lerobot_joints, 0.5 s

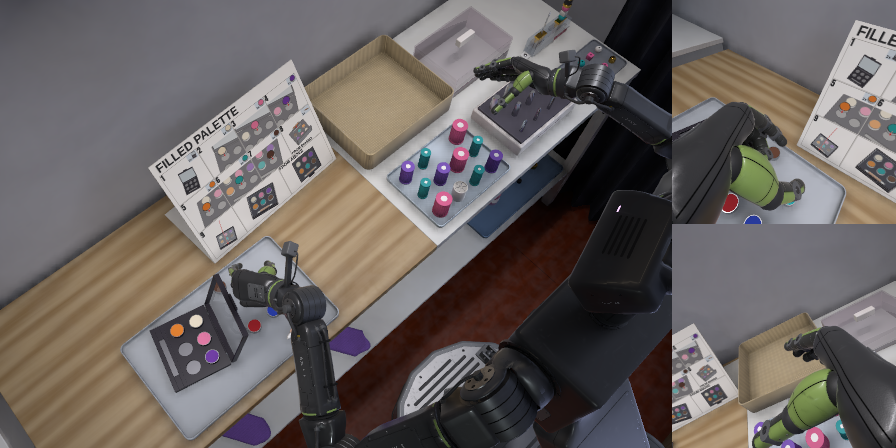R joints 17 70 2 119 -110 54 -95, 505 -305 294, 41 75 -52, 86 -51 -7, 96, tips 15 -12 123, 21 106 124, 4 106 125, -13 107 122, -28 104 102. L joints 28 49 -18 112 25 -73 97, 571 324 166, 54 -41 -73, -61 -80 0, 28, tips 15 -17 124, 15 -76 125, 7 -44 75, -10 -40 66, -22 -39 60. Torso joints 384. Base. Camera 72 558 1378, 33 -32 -89, -67 -74 1
{"right_j1.pos": 16.9, "right_j2.pos": 70.2, "right_j3.pos": 1.9, "right_j4.pos": 119.0, "right_j5.pos": -110.0, "right_j6.pos": 54.0, "right_j7.pos": -95.1, "right_grip.pos": 100, "right_thumb_x.pos": 14.9, "right_thumb_y.pos": -12.0, "right_thumb_z.pos": 123.1, "right_index_x.pos": 21.1, "right_index_y.pos": 105.6, "right_index_z.pos": 124.2, "right_middle_x.pos": 3.9, "right_middle_y.pos": 106.3, "right_middle_z.pos": 125.3, "right_ring_x.pos": -12.6, "right_ring_y.pos": 106.7, "right_ring_z.pos": 121.6, "right_little_x.pos": -28.2, "right_little_y.pos": 104.4, "right_little_z.pos": 102.2, "left_j1.pos": 27.5, "left_j2.pos": 49.5, "left_j3.pos": -18.5, "left_j4.pos": 112.2, "left_j5.pos": 25.4, "left_j6.pos": -72.8, "left_j7.pos": 96.9, "left_grip.pos": 29, "left_thumb_x.pos": 15.1, "left_thumb_y.pos": -17.1, "left_thumb_z.pos": 124.5, "left_index_x.pos": 14.8, "left_index_y.pos": -76.3, "left_index_z.pos": 125.5, "left_middle_x.pos": 6.6, "left_middle_y.pos": -44.0, "left_middle_z.pos": 74.6, "left_ring_x.pos": -9.8, "left_ring_y.pos": -40.2, "left_ring_z.pos": 65.8, "left_little_x.pos": -21.7, "left_little_y.pos": -38.7, "left_little_z.pos": 59.9, "t1.pos": 383.7, "forward.pos": 0.0, "left.pos": 0.0, "turn_left.pos": 0.0}

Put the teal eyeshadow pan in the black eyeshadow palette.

{"right_j1.pos": 17.0, "right_j2.pos": 70.2, "right_j3.pos": 1.9, "right_j4.pos": 119.0, "right_j5.pos": -109.9, "right_j6.pos": 54.1, "right_j7.pos": -95.1, "right_grip.pos": 100, "right_thumb_x.pos": 14.9, "right_thumb_y.pos": -12.0, "right_thumb_z.pos": 123.1, "right_index_x.pos": 21.1, "right_index_y.pos": 105.6, "right_index_z.pos": 124.3, "right_middle_x.pos": 3.9, "right_middle_y.pos": 106.3, "right_middle_z.pos": 125.3, "right_ring_x.pos": -12.6, "right_ring_y.pos": 106.7, "right_ring_z.pos": 121.6, "right_little_x.pos": -28.2, "right_little_y.pos": 104.3, "right_little_z.pos": 102.2, "left_j1.pos": 18.7, "left_j2.pos": 42.3, "left_j3.pos": -24.1, "left_j4.pos": 108.2, "left_j5.pos": 10.8, "left_j6.pos": -63.2, "left_j7.pos": 103.1, "left_grip.pos": 29, "left_thumb_x.pos": 15.1, "left_thumb_y.pos": -16.6, "left_thumb_z.pos": 124.1, "left_index_x.pos": 15.1, "left_index_y.pos": -75.6, "left_index_z.pos": 125.3, "left_middle_x.pos": 6.6, "left_middle_y.pos": -44.0, "left_middle_z.pos": 74.7, "left_ring_x.pos": -9.9, "left_ring_y.pos": -40.2, "left_ring_z.pos": 65.8, "left_little_x.pos": -21.5, "left_little_y.pos": -38.6, "left_little_z.pos": 60.0, "t1.pos": 383.2, "forward.pos": 0.0, "left.pos": 0.0, "turn_left.pos": 0.0}
